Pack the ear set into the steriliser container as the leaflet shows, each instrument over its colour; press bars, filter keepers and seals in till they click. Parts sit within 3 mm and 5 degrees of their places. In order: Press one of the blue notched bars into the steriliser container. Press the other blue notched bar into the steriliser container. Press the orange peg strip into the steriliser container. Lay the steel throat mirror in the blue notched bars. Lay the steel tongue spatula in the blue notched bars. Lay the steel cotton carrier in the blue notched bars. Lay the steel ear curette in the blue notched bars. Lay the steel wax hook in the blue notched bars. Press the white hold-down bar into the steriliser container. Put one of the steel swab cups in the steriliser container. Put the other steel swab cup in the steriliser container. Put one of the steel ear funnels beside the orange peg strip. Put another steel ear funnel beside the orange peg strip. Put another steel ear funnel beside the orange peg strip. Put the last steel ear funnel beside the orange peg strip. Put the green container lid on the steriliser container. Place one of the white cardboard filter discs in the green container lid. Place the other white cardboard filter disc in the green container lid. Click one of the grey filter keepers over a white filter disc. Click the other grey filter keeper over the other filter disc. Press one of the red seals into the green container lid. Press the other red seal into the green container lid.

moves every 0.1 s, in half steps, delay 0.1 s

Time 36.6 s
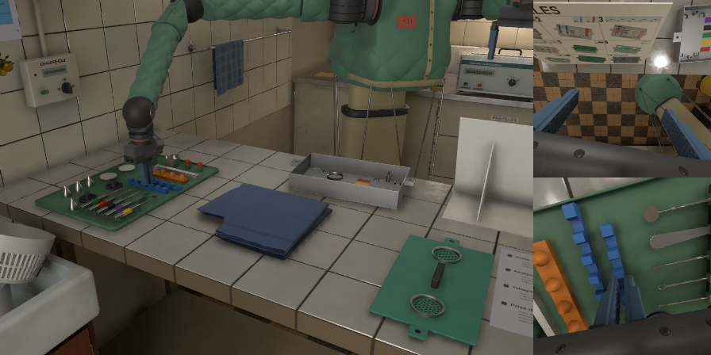C523 R415643565500600501450501413008e436524671 L661552549500600500426500567110e775514599

R500506504
R500496504499500502524
R500486504
R502478505
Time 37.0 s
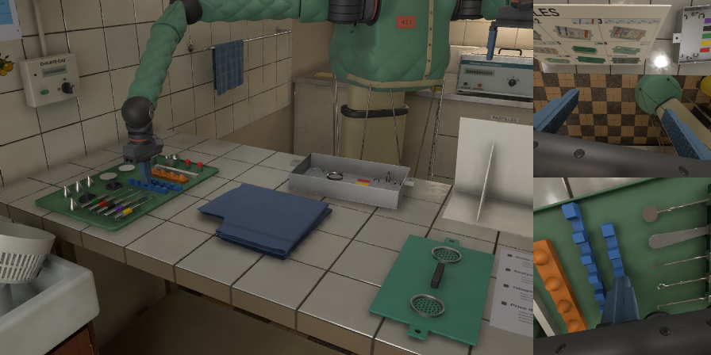C523 R414643565501600501450502413000e436524673 L660552548500600500426500567110e775514599

R506472505
R506474505
R503484504
hold
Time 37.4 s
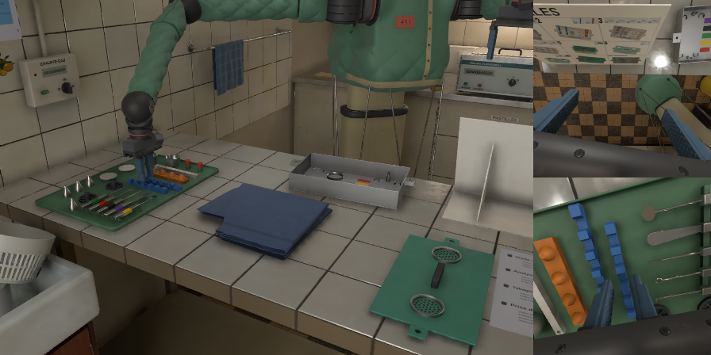C523 R414639565500600501450501413024e435523676 L661552548500600500426500567110e776514600

hold
hold
hold
hold
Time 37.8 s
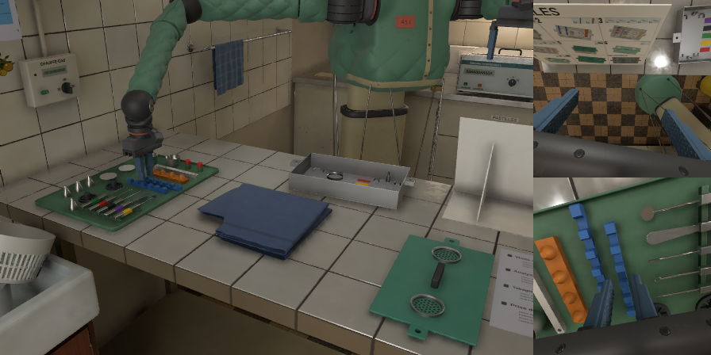C523 R414638565500600501450501413024e435523675 L661552548500600500426500567110e776514600

R504496506
hold
hold
hold
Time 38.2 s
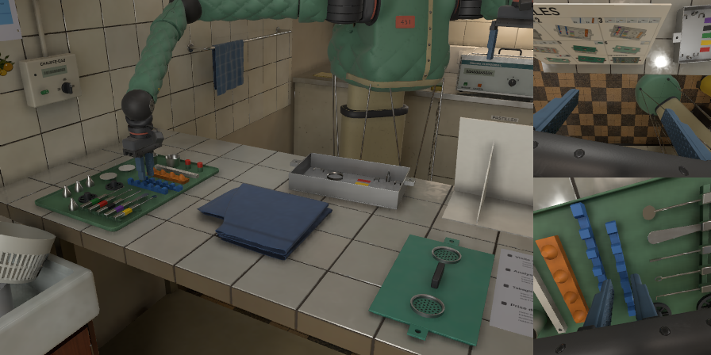C523 R414638565500600501450501413024e435523676 L661552548500600500426500567110e776514600

R500508500497502501497
R500518500
R499524502
R501526503
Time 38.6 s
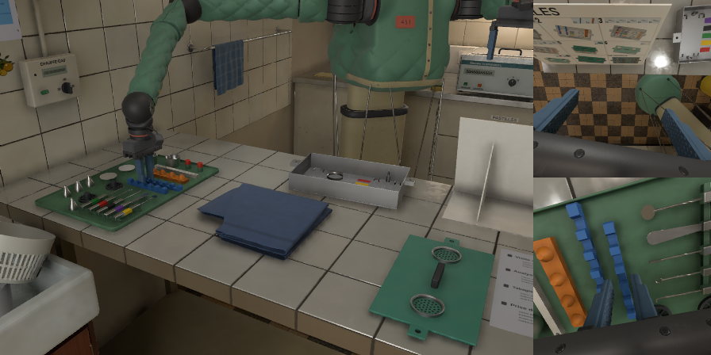C523 R414640565500600500449500414021e435523675 L661552548500600500426500567110e776514600

R503526504
R504520502
R501508503
hold
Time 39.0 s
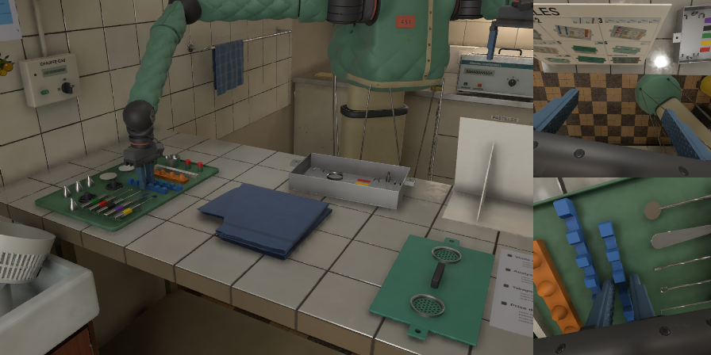C523 R414646565500600500449500414021e436524671 L661552548500600500426500567110e776514600

hold
R503496504500500500479
hold
hold
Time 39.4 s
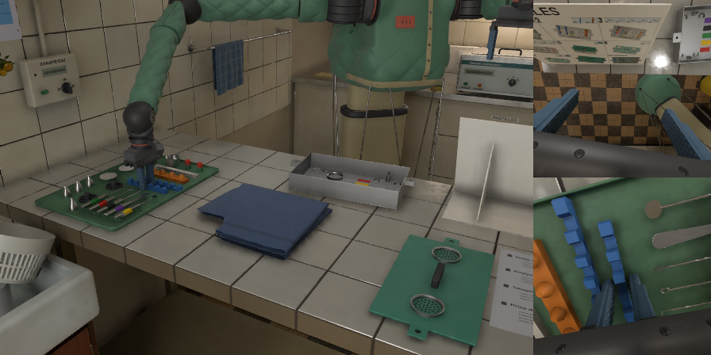C523 R414647565500600500449500414021e436524671 L661552548500600500426500567110e776514600

hold
hold
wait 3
R503486504e501508489
R503470504e500508500
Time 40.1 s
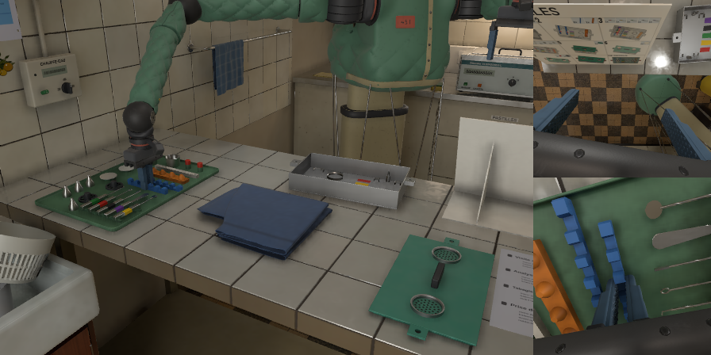C523 R414647565500600500449500414011e436524671 L661552548500600500426500567110e776514600

R505446503
R510426503498502499500
R524420501500506500500
R545420500500510500500e501500516
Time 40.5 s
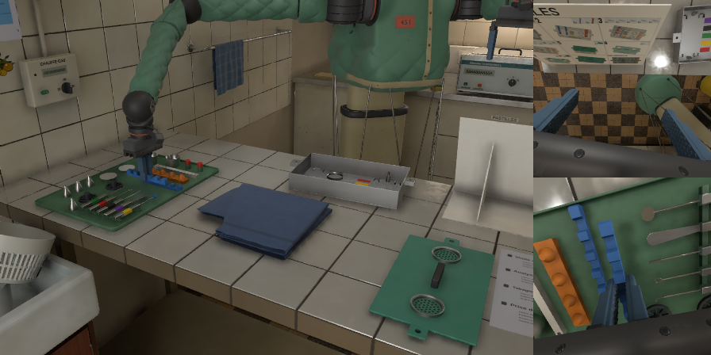C523 R415637565500600500449500414011e435523678 L661552548500600500426500567110e776514600

R578438497500516500500e499500511
R603462496500524500500e500500496
R624480494501528498500e499500484
R631492495501530498500e499502475
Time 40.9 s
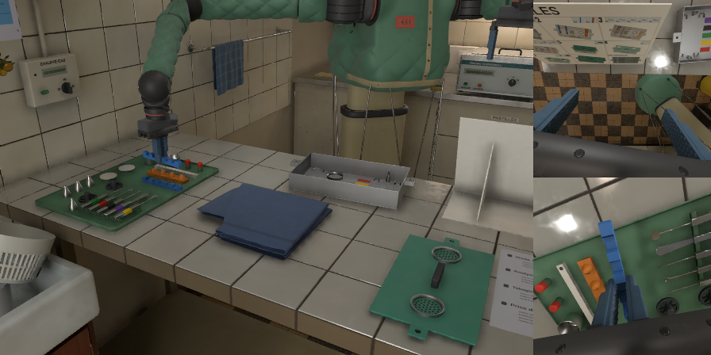C523 R430624564499600499439499421011e435523683 L661552549500600500426500567110e776514600

R635498495501530498500e499502466
R632498496498530499500e499502457
R632496496498530499500e500504451
R634496497501530498500e501506445
